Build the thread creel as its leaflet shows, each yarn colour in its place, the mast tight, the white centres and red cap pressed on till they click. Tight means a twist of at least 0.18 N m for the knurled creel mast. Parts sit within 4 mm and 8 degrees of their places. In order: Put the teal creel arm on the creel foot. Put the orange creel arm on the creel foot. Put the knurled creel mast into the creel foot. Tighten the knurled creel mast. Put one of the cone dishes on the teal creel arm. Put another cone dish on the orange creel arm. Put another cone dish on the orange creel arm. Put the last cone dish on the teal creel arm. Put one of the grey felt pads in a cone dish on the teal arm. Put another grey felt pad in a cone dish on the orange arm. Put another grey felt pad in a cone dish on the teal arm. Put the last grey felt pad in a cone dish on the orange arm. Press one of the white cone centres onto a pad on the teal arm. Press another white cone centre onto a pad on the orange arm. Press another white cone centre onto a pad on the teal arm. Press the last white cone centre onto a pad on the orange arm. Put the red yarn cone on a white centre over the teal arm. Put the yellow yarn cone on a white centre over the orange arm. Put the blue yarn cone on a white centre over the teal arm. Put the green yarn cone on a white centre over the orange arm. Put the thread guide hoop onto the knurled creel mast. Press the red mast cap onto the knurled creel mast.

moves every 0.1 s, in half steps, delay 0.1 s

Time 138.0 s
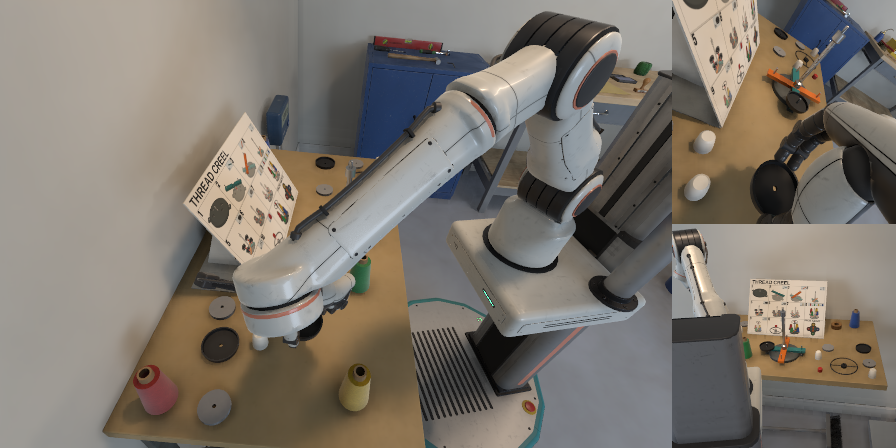C542 R493640341499600499532502595068t521519677i534608678m509609678r486559581l469559573e564528355

R552464610
R555470611504498498500
R556476613
R557482612504498498500
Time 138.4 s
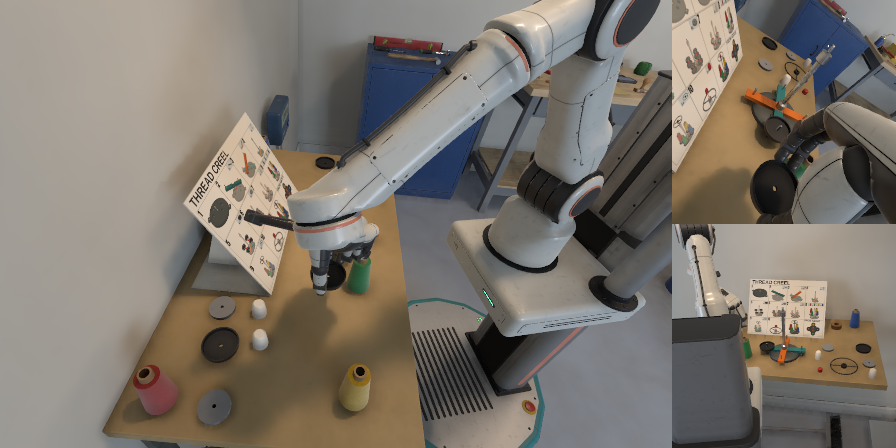C542 R503634362499600498530502595068t521519677i534608678m509609678r486560580l469560572e577514369

R557486612
R559494611
R560502613504498498500
R557512612
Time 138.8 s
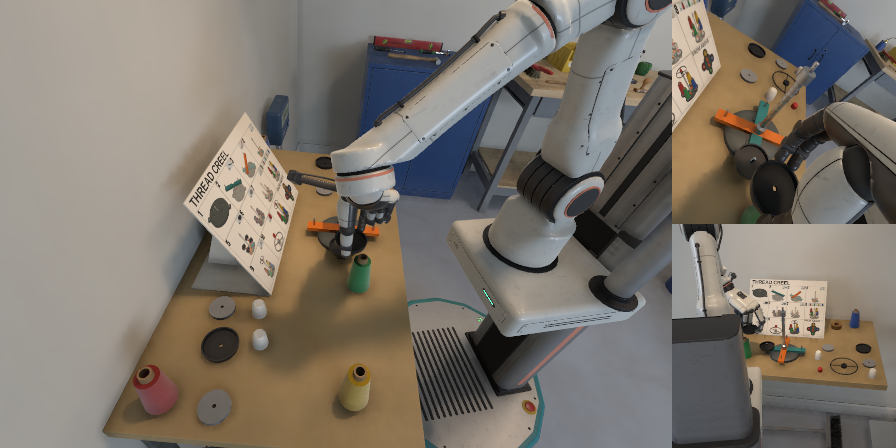C542 R515631386499600498529502596068t521519677i534608678m509609678r486560580l469560572e591506381

R556522609
R553532608504498500500
R550538600
R541542582
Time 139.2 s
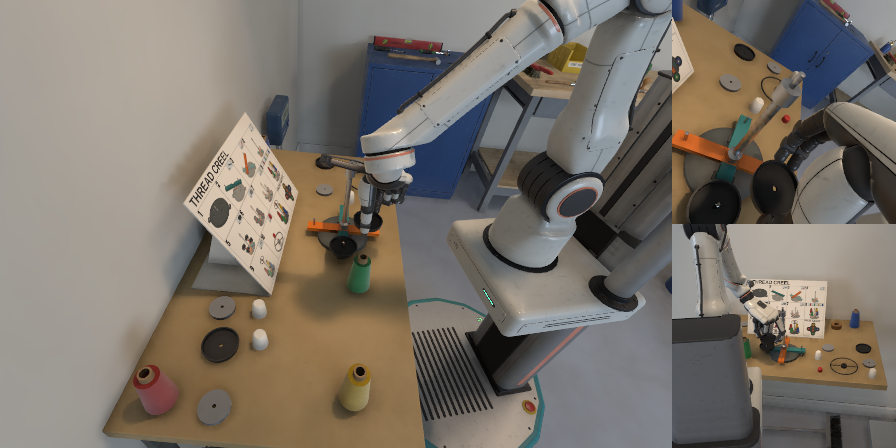C542 R529637412499600498527502596068t521519677i534608678m509609678r486560580l469560572e601503387

R531542565
R521538543
R510530522504498500500
R504518509
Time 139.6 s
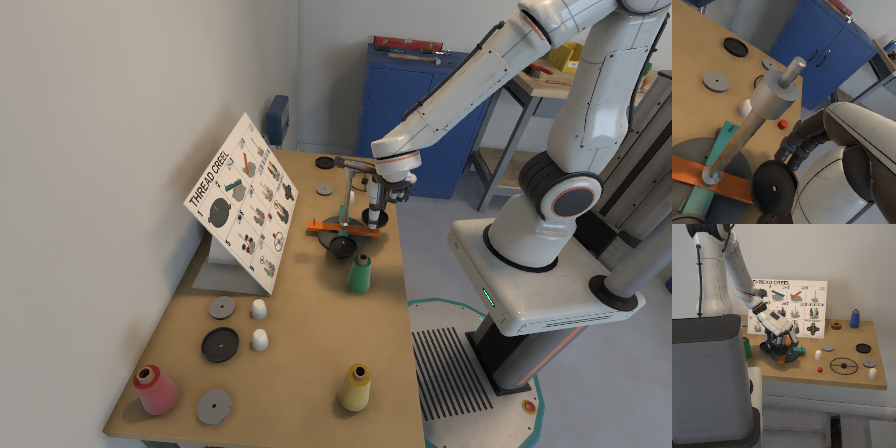C542 R535646425499600498527502596068t521519677i534608678m509609678r486560580l469560572e600503390

hold
hold
hold
hold
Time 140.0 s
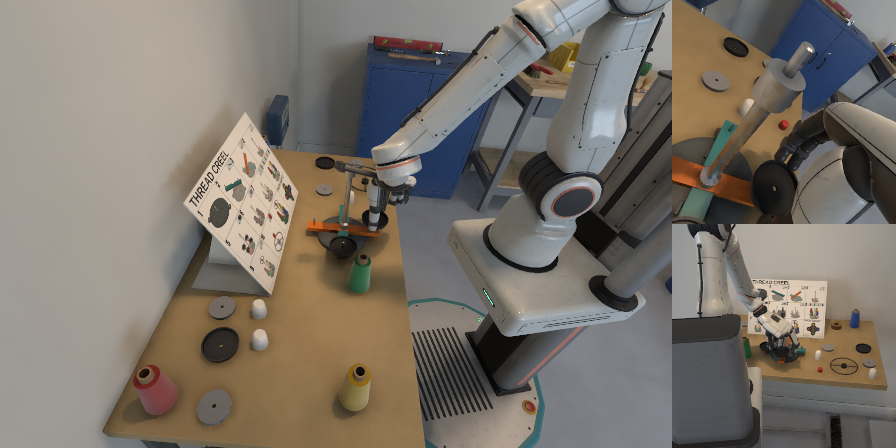C542 R535647425499600500526500596068t521519677i534608678m509609678r486560580l469560572e598503390

hold
R500500500
hold
R499500498
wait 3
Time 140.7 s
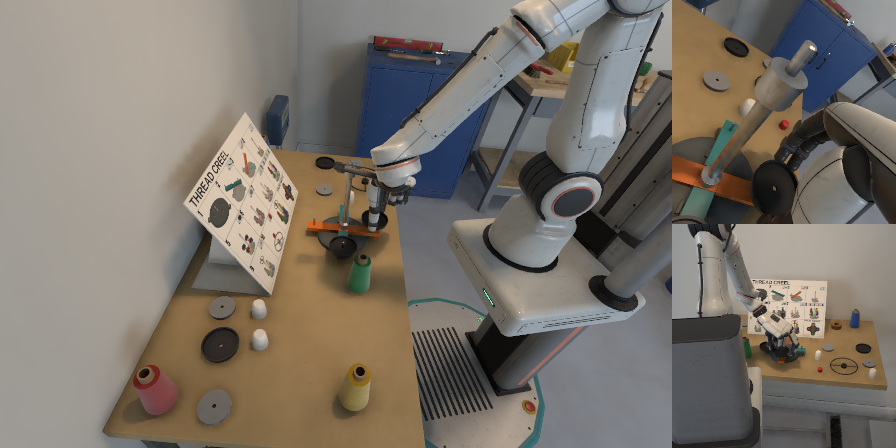C542 R535648425499600500526500596068t521519677i534608678m509609678r486560580l469560572e597503390

R503502501499500498500
R502506499497502495500
R499508498
R500508500499500498500
R502510499
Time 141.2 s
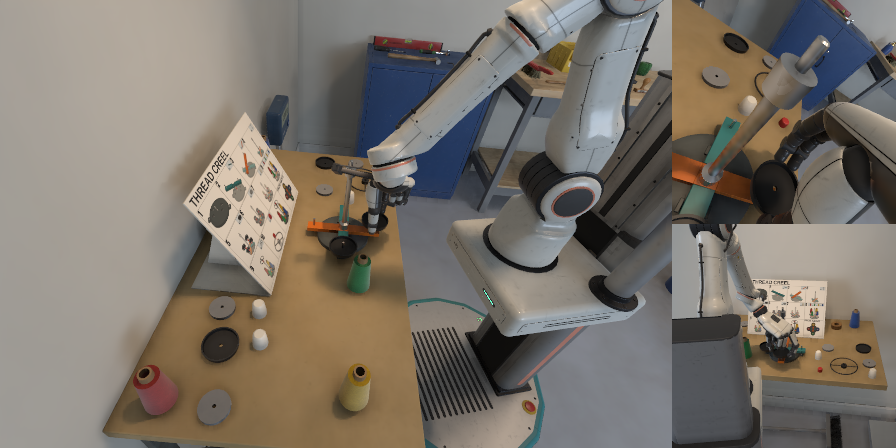C542 R535649425502600499527501596068t521519677i534608678m509609678r486560580l469560572e595504390

R502510499
R500508500
R501508502
R503508501
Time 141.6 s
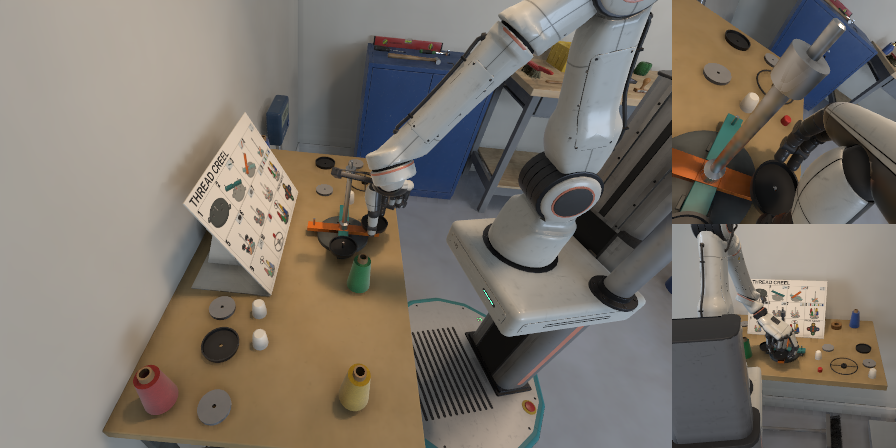C542 R535651425502600499527501596068t521519677i534608678m509609678r486560580l469560572e593505390

R502508499
R500508500
R500510500t502512499m500494499r500501499
R500510500
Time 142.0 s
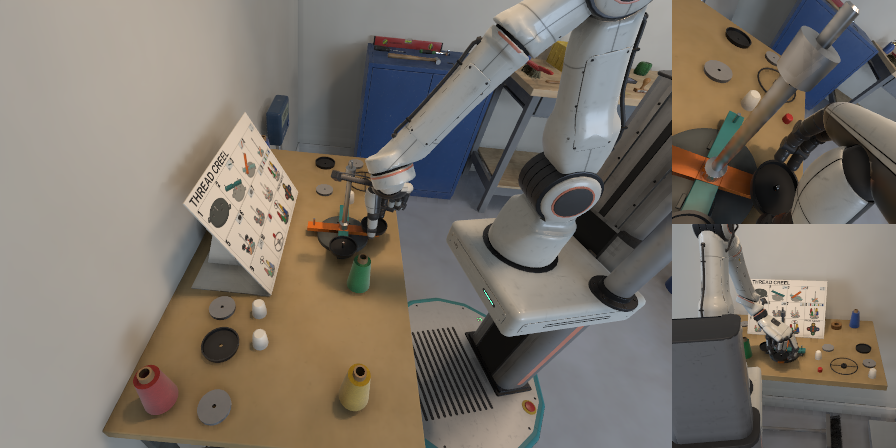C542 R535653425502600499527501596068t521519677i534608678m509609678r486560580l469560572e591505390

R502508499
R503506501
R501502502
hold
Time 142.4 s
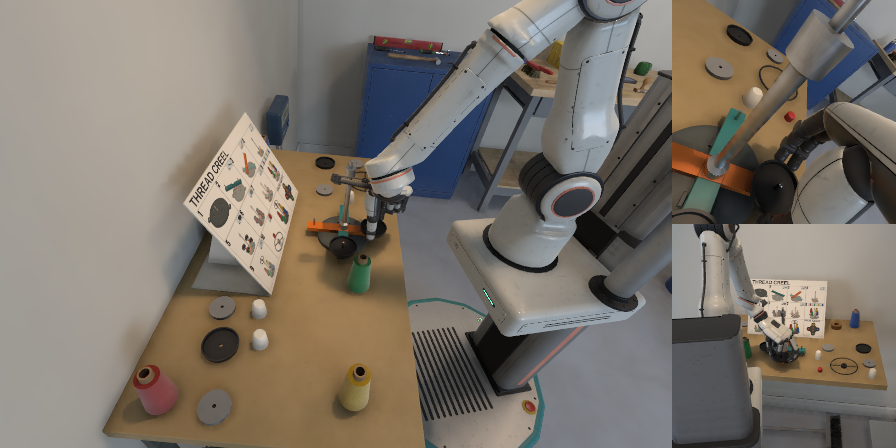C542 R535655425502600499527501596068t522519677i534608678m509609678r486561579l469560572e589506390

R500498500
hold
Rt500506500i500497500m500497500
R500502500t499500500i500499500m500499500
Rt500499500i500501500m500501500
R500502500t500499500i500502500m500502500
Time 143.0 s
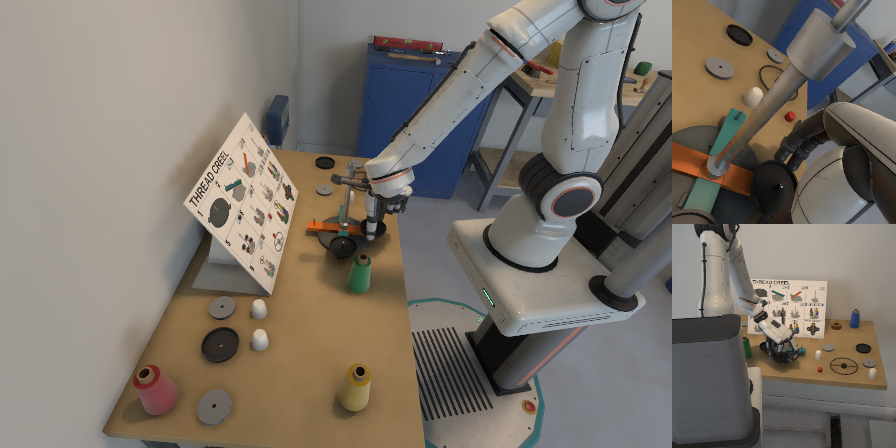C542 R535655425502600499527501596069t522518677i534609678m509609678r486561579l469560572e589506390

Rt501498500i500503500m500503500
R502498499t500497500i500503500m500503500
R503496501t500494500i500509500m500508500r500498505l501497503
R503494501t499497500l500498504
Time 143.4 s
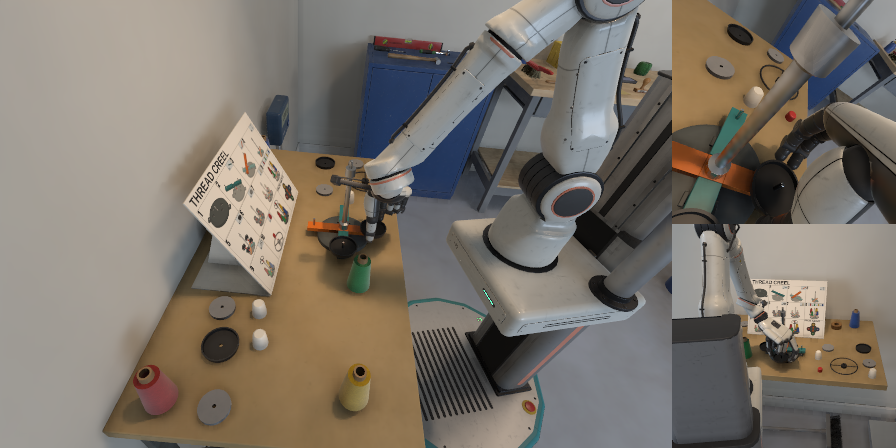C542 R535656425502600499527501596075t522515677i534612678m509613678r486561579l469560572e589506390

R500488500r500496506l501497508
R500476500r500498507l500499505
R498462496t500501500r500499506
R496450486r500501505l501500502
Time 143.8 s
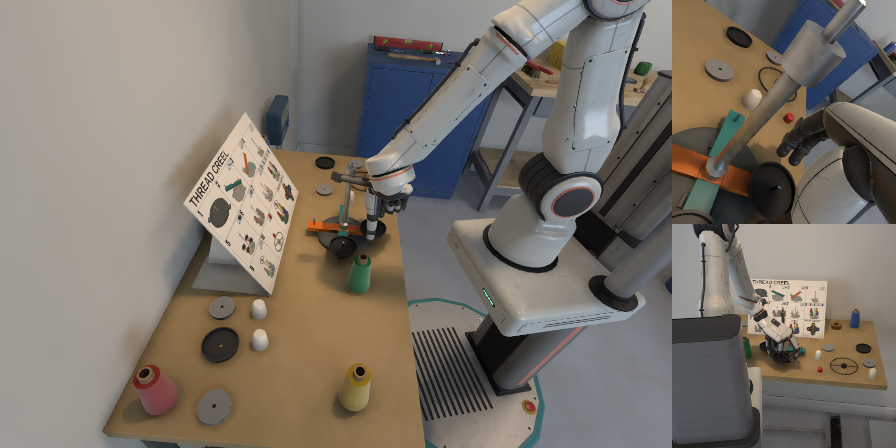C542 R535654425502600499527501596086t522512677i534619678m509619678r486557586l469556579e592505390

R486440465r500500503l501500502
R473436438r500500503l501500502
R460440415l500500503
R449452402499496498500
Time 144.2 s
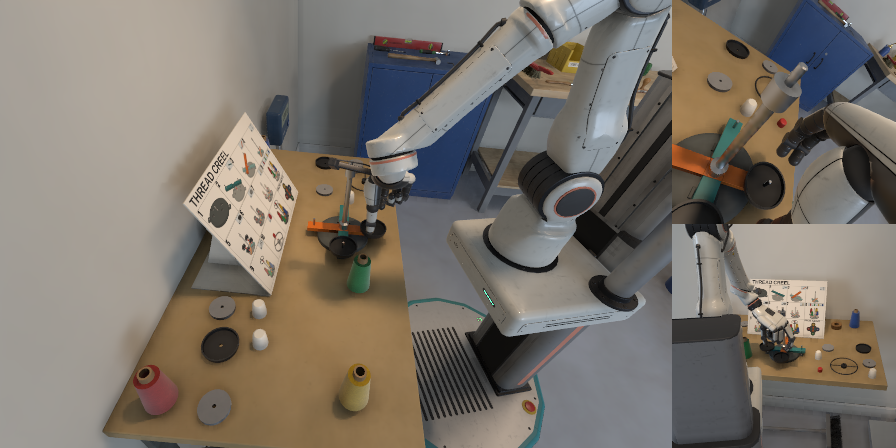C542 R532640417501600499527500596085t522513677i534620678m509619678r486557593l470556582e600503388

R441464398499492498500
R432476397497488499500
R423486399496482502500
R421494403496476502500
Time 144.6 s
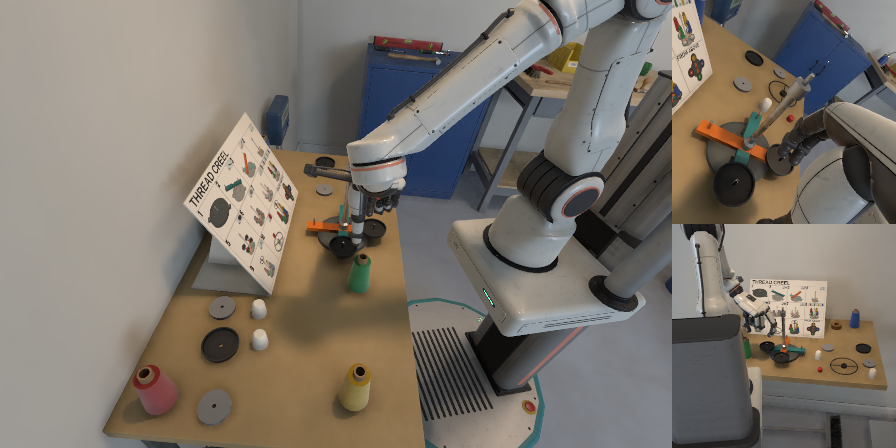C542 R519631395502600501522499598085t522513677i534620678m509619678r486557594l469556584e595504383

R415500405496470502500
R413508410496464502500
R412514413496458502500
R411518414496454502500
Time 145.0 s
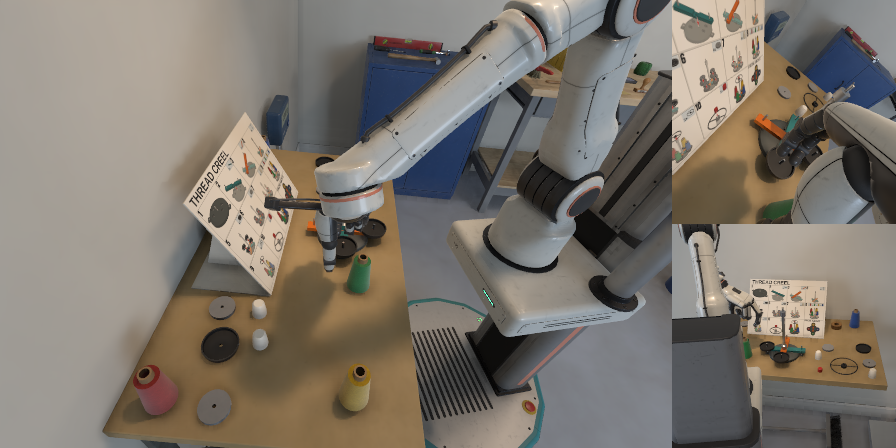C542 R501631375502600501501499600085t522513677i534620678m509619678r486557594l469556585e584509375

R408522417497450504500
R405526421497444504500
R403530426497440504500
R403536431495438504500
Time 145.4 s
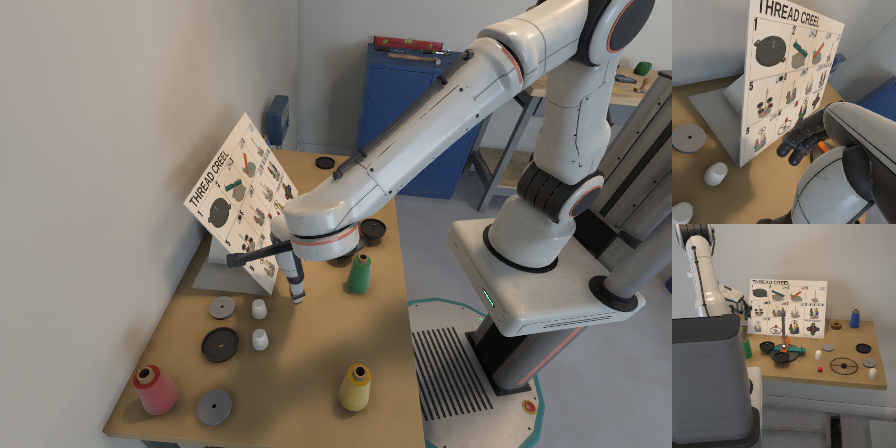C542 R481636357503600501464500593085t522513677i534620678m509619678r486557594l469556585e574516367

R406542436495436504500
R406546441495436504500
R416550449495444504500
R435554460495454504500
